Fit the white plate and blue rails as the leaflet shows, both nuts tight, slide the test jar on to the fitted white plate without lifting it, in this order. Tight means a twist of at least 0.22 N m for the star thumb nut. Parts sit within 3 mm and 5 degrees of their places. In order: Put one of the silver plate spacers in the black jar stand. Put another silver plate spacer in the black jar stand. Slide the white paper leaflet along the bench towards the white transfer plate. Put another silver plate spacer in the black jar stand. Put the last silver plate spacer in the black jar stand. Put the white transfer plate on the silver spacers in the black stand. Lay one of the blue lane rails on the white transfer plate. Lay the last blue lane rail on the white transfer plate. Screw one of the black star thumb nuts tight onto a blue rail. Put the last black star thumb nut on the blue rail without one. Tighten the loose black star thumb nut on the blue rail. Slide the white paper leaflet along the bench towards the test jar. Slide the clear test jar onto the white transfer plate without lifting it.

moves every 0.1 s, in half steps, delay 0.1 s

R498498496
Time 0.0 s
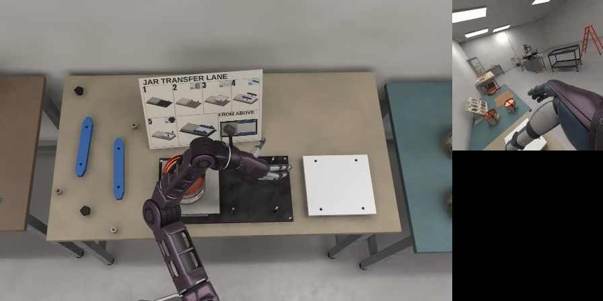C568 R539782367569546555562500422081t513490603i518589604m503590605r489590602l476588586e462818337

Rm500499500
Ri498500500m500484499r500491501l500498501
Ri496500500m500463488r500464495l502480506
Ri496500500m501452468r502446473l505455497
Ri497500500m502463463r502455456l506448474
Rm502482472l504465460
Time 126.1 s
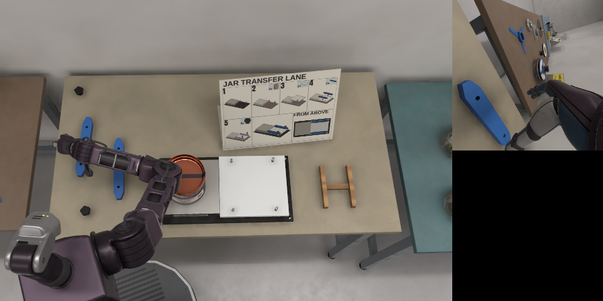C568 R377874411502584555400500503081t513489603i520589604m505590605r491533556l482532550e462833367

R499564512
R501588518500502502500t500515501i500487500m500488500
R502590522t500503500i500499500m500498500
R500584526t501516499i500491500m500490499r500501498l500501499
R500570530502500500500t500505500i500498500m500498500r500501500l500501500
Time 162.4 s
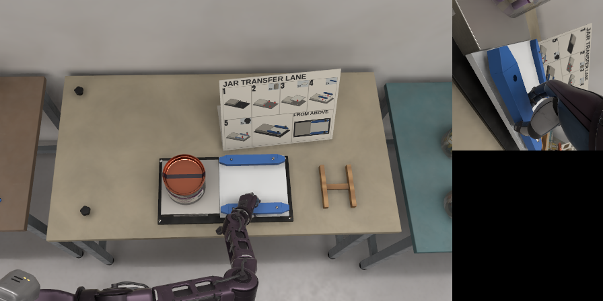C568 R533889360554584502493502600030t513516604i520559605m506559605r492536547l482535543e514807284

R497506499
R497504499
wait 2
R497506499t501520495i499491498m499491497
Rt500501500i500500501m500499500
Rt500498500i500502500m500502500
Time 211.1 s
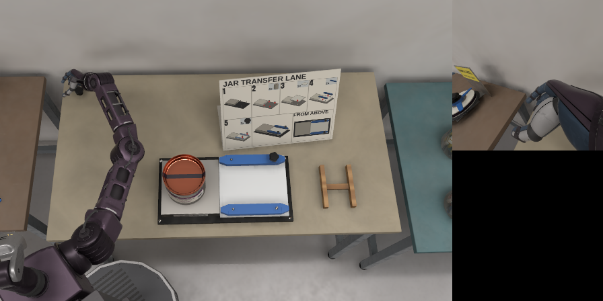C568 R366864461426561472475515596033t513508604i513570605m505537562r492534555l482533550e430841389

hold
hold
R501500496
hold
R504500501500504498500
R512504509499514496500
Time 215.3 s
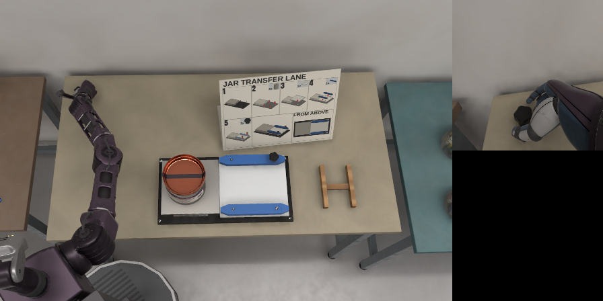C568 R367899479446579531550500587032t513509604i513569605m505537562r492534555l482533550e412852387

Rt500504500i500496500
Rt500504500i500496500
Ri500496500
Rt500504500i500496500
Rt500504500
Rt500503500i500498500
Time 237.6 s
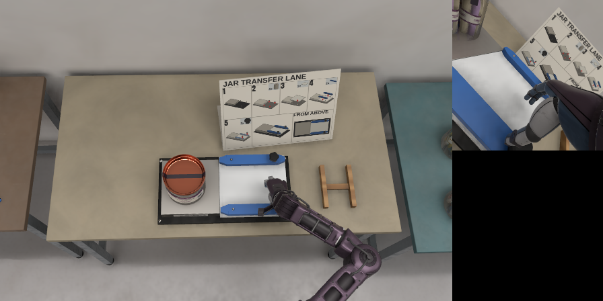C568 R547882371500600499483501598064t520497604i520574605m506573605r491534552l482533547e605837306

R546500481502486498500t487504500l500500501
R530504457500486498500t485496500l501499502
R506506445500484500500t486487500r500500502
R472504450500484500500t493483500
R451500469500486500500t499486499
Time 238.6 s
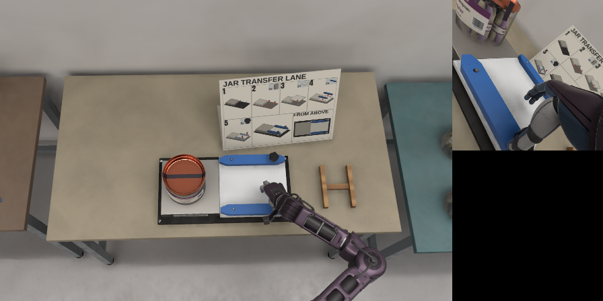C568 R545882367500600499461501592068t514493603i520574605m506573605r491534555l482533550e607836304

R544500522502488500500t492510501
R549502493502486498500t487508501
R544504469500486498500t480502500
R521506450500484498500t483491500
R492506445500484500500t489482499
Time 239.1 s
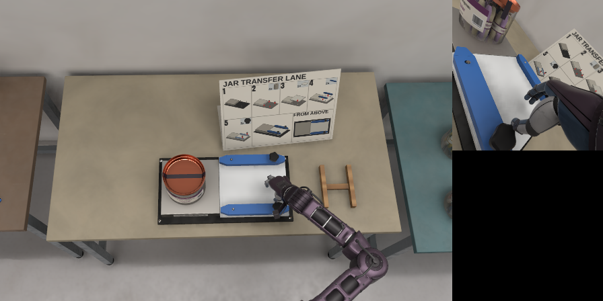C568 R551881371500600500452500588041t515520604i520574605m506573605r491534555l482533550e610834302

R462500459500486500500t497483499
R447500482500486500500t502488499
R449500512500486500500t506494500
R462500532500486500500t509500502
R487498546500488500500t508506502
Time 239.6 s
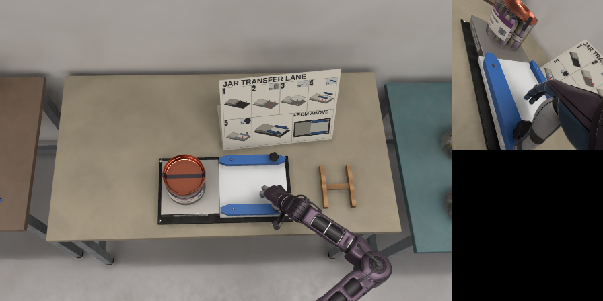C568 R545882363501600500441501581068t505493602i520574605m506573605r491534555l482533550e610834302

R513500547502488500500t501511502
R537502531502486500500t494513501
R550502507502486500500t488511501
R550506483502486500500t480506500
R537506460500484500500t479494500
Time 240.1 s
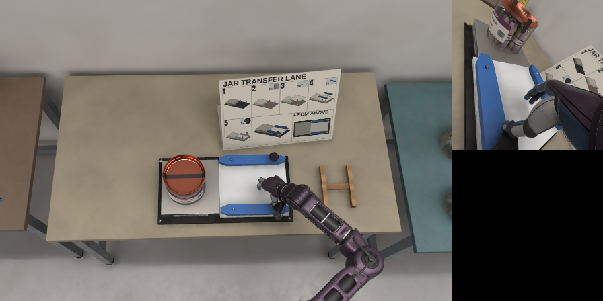C568 R546882370500600500433500575049t529513603i520574605m506573605r491534555l482533550e607835304

R508508446500484498500t484483500
R480506446500484498500t492475501
R454502464500486500500t500477501
R442500491500486500500t506487501
R451500522500488500500t510495501
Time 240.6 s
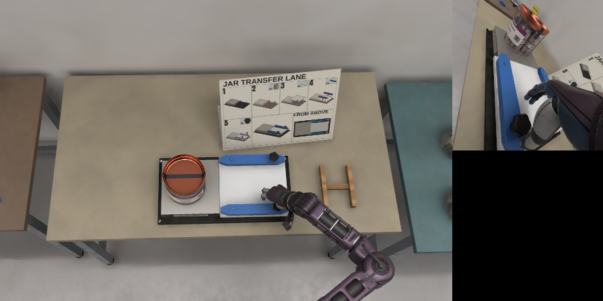C568 R548883362501600500425501566061t498500602i520574605m506573605r491534555l482533550e611834300

R470500543500488502500t513504502
R500500553500486502500t507511502
R527500546500486502500t498514502
R546502522502486500500t493515502
R552502498502484500500t484513502
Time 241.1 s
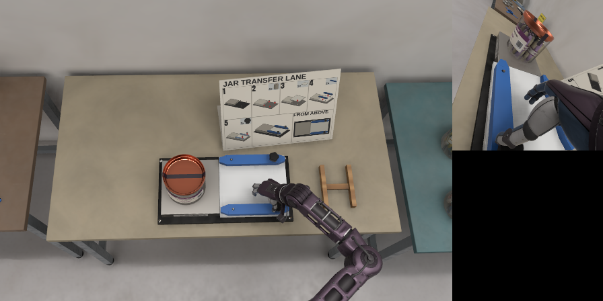C568 R543882367500600499418501558068t533493602i520574605m506573605r491534555l482533550e606837306

R541504476502484498500t477509503
R523504462502484498500t472501503
R498506462502482500500t471494502
R475506469500482500500t473490501e502492500
R457502494500484500500t477492499e483504523
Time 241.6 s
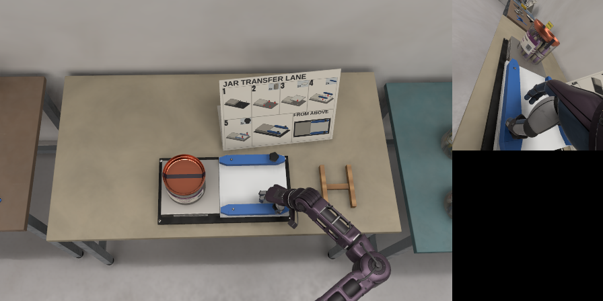C568 R548882361500600500413500549051t524511604i520574605m506573605r491534555l482533550e611834300

R450500518500486500500t479496497
R465500538500486500500
R490498552502484500500
R520498552502484500500t480509498
R542500540504484499500t476509498
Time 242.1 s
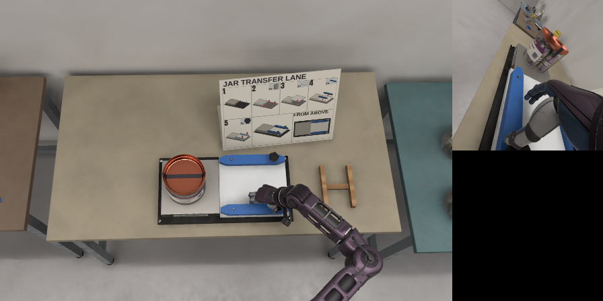C568 R540883362500600499408501539064t522497603i520574605m506573605r491534555l482533550e605837307

R555502516504484499500t471506498
R559508487500482500500t472495497
R528502455500484502500t496495500
R493496440500484500500t510497502
R462496451500486498500t515497503
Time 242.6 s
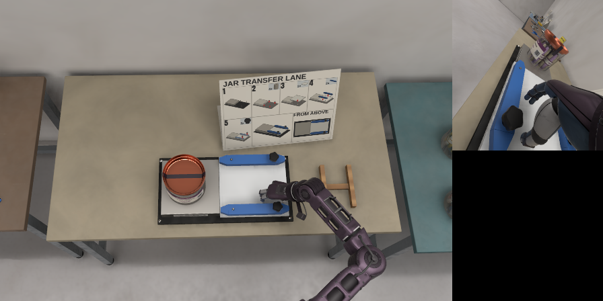C568 R550883363500600500404500527054t497508602i520574605m506574605r491534555l482533550e608835304

R450498475500486500500t515499502
R444500502498486500500t514506502
R447498522498486500500t517513502
R468496543500486500500t505517501
R503500550500488500500t498513500
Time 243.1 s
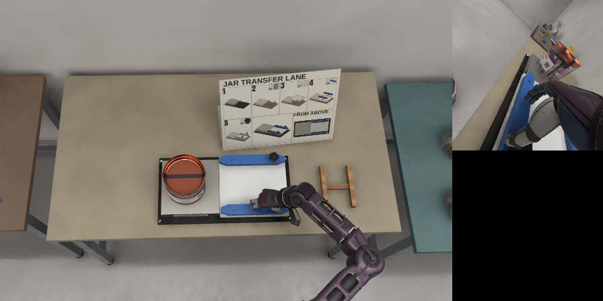C568 R541883358500600500401501516063t521499604i520574605m506574605r491534555l482533550e605837307

R536502535500488502500t497506500
R550500509502488500500t495499500
R549500477502486500500t494493500
R542502457500488498500t495485501
R543502463500492498500t499476502
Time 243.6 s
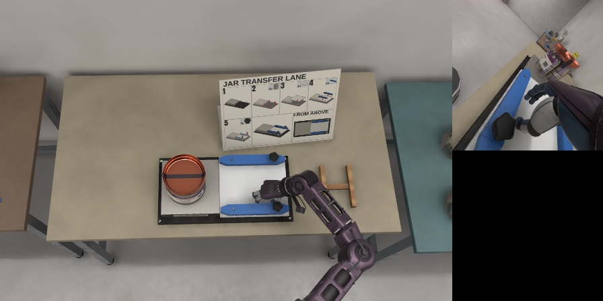C568 R545882365500600501400500504035t512526602i520574605m506574605r491534555l482533550e603838309

R545504477t504468503
R540506486t509460503
Rt512453503
Rt516465498
R496502501498502500500t506500500
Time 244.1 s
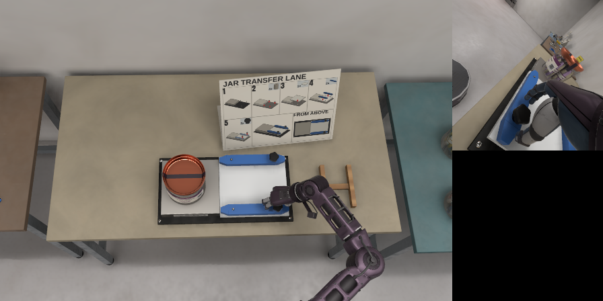C568 R552882360501600501400501500055t505506604i520574605m506574605r491534555l482533550e607836304

Rt501513502
Rt498517503
hold
R500498498
R496498499t500502500
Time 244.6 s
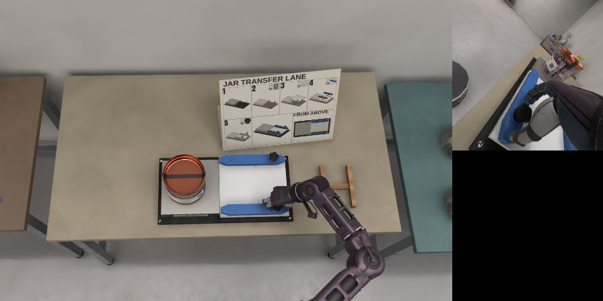C568 R553883360500600500400500501058t513503605i520574605m506574605r491534555l482533550e607837304

R492498499
R492498499
hold
hold
hold
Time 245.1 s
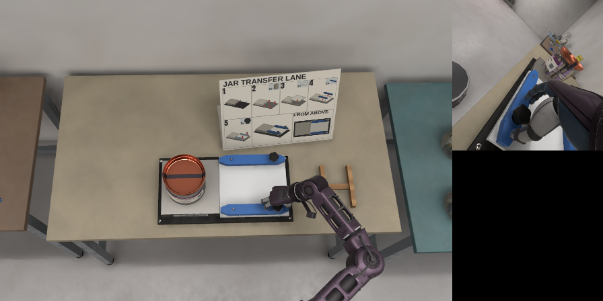C568 R552883360500600500400500501056t513505605i520574605m506574605r491534555l482533550e607837305

Rt500504500i500495500m500495500
hold
Ri500495500m500495500
Rt500504500i500495500m500495500
Rt500504500i500495500m500495500
Rt500504500i500495500m500495500
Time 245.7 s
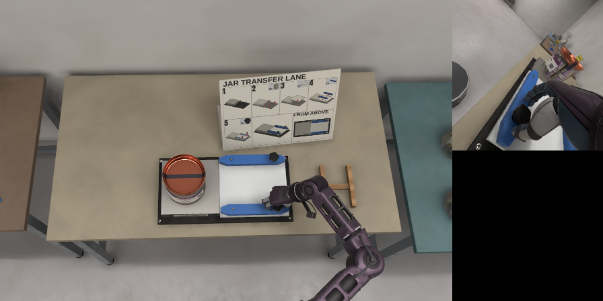C568 R552882360500600500400500501045t513510605i520567605m506567605r491534555l482533550e607837305

Rt500504500i500495500m500495500
Rt500504500i500495500m500495500
Rt500504500i500495500m500495500
Rt500505500i500495500m500495500
Rt500500499i500495500m500494500
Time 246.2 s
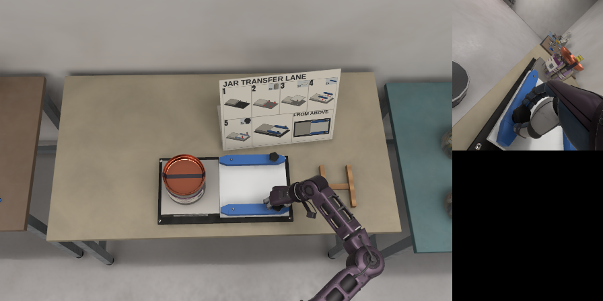C568 R552883360500600500400500501034t513514605i520560605m505560605r491534555l482533550e607837305

Rt500499500i500495500m500495500
Rt500503500i500499500m500499500
Rt501518497i499494498m500494497r500500499l500500499
Rt503532490i498488495m499489494r500500497l500500498
Rt504539484i497483493m499483491l501500498
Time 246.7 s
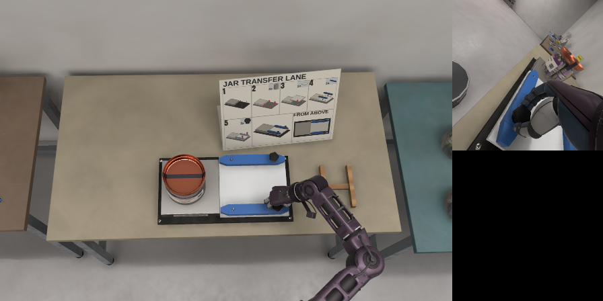C568 R552883360500600500400500501028t513516605i520557605m506556605r491534555l482533550e607837305

R498498498500514500500t504537485m499483492l501500498
R496498499500540500500i498481494m499482492r500500498l501501498
R498498498500562500500r500500498l501500498
R498498500502570500500t506536485r500500498l500500498
R496498501500572500500
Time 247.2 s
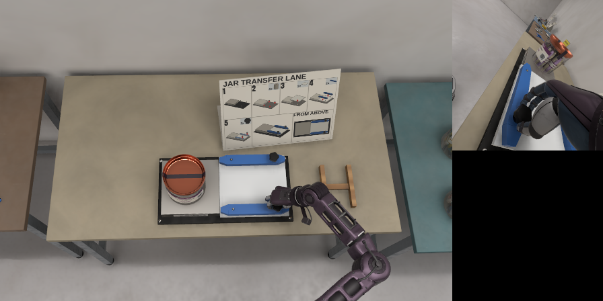C568 R552883360501600500405501530024t507518604i523555605m503555605r491534551l483533547e610835301

R496498501500574500500t512536485r500500498l500500498
R498498500500564502500t515536485r500501498
R498496500502546502500t519536485i495485494l500501498
R498496500500532500500
R495496497500526500500t521536484i495484493r500501498
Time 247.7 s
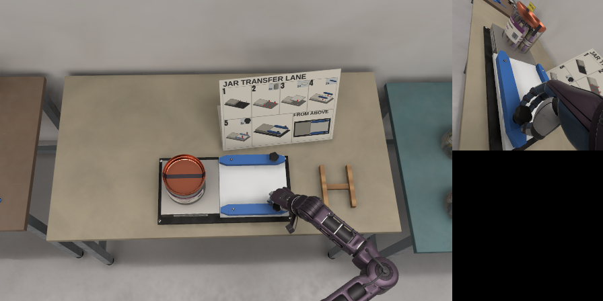C568 R552883360500600500431500572021t502520603i522553605m503554604r492535549l482533544e614832296

R495496497500526500500
R495496497500526500500t522535484i495482492m502485493l500501499
R497498496500496500500
R495498497t523535484i494480492r500501500
hold
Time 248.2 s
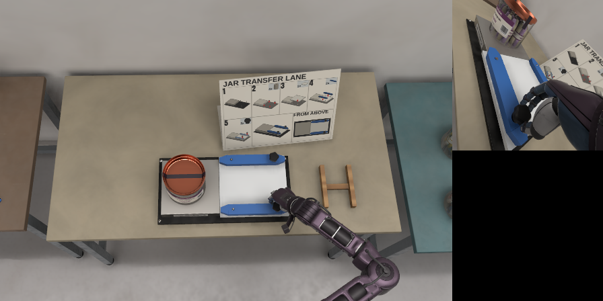C568 R553883361500600501438499578022t505520603i522555605m505554605r492535547l482535543e614832295

hold
Rt519535483i500480492
R495496497500500500500
hold
R493498493i498479491m499489494
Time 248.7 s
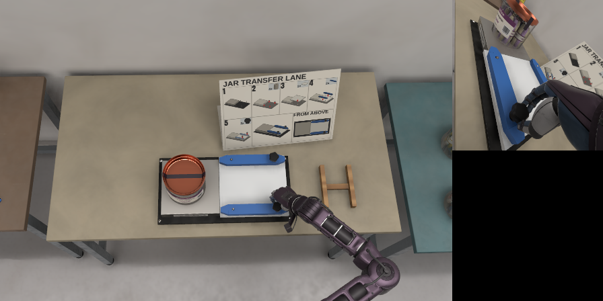C568 R554883362500600501437499577021t509520604i519556605m506551604r492536547l482535543e614831295

hold
Rt512531488i497481493m499491496
Rt507513497i498492498m499496499
Rt500499500i500501500m500501500
Rt501497500i500503500m500503500
Rt502496500i500505500m501505500
Rt504489500i500514500m501517501r500500501l500500501
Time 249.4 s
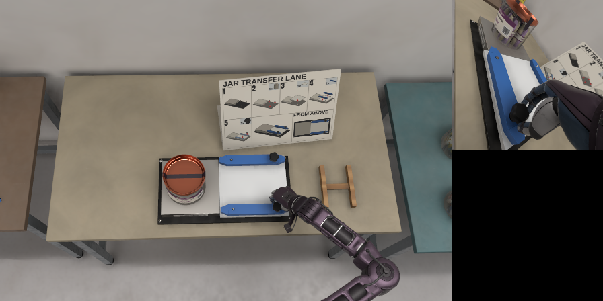C568 R554883362500600502437499578024t508518604i520557606m505551604r492536547l482535543e614831295

Rt505487500m500521500r500497503l501498505
Rt505489500i500509500m499517500r500498505l500499504
Rt502497500m499506500r500499503l500499502
Rt500502501m499499501r500500502l500500501
Rr500500502l500500501
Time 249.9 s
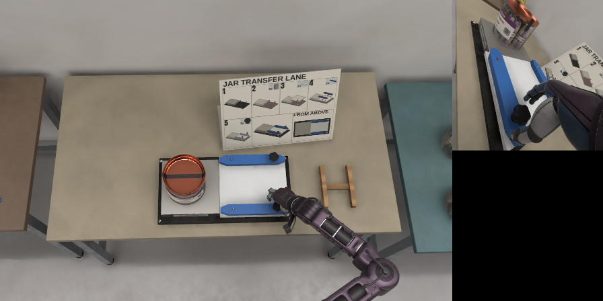C568 R553882361500600501437499577056t513504604i520571606m505573605r492534551l482533547e614831295

Rt499503500
Rl500500501
Rr500500502l501500501
Rl501500501
Rr500500502l501500501
R498498498500488500500l500500501
R493500495500458498500
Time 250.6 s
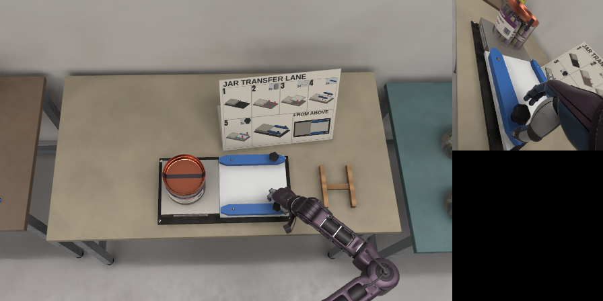C568 R553883361500600501436499577050t512508604i520571606m505571606r492534555l482533549e614831295

R493500495500432498500
R495500497500420500500
R496498499500416502500
R496498501500414500500
R496498499500426500500
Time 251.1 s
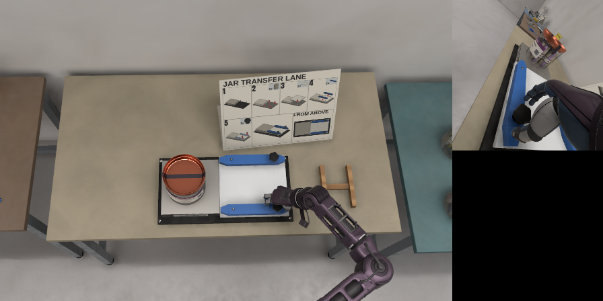C568 R552882360499600501404499528050t512508604i520571606m505571606r492534555l482533550e611834299

R498498498500458500500
R500500498500484500500
R500500498
hold
hold
